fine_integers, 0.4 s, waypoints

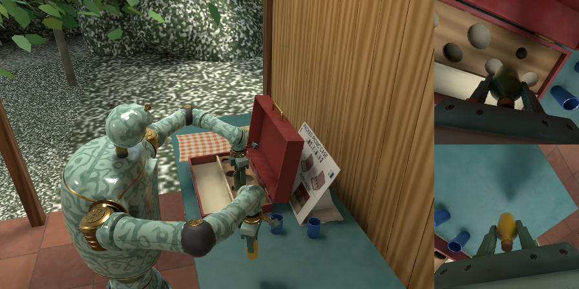R 505 -75 164, 1 0 -100, -25 -97 0, 39. L 440 372 125, 0 0 -100, 40 -91 0, 57. Base. Camera 534 -1037 1155, -11 85 -52, 99 9 -6
50477,-7511,16395,31172,-3891,136,3887,44037,37225,12529,30731,6479,21,5726,0,0,0

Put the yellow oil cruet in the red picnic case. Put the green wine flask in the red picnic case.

50467,-7534,16426,31171,-3891,132,2911,47215,48285,12303,28893,12331,45,4716,-3,-6,0
